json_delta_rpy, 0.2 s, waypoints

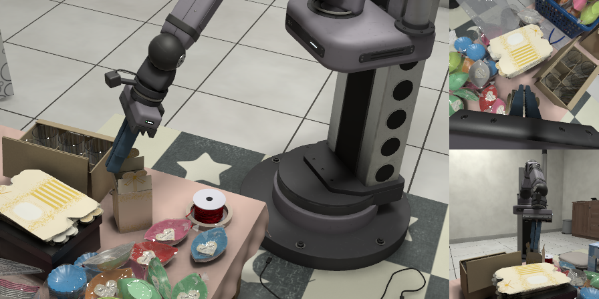R 646 164 161, 40 -5 -91, -9 -100 1, 5. Camera 959 1370 1091, -34 -74 -58, -92 39 5

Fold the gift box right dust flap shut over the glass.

{"arm": {"position": {"x": 18.8, "y": -1.9, "z": -11.0}, "rotation": {"roll": 0.0, "pitch": -0.2, "yaw": 0.0}, "grip": 0.06}}
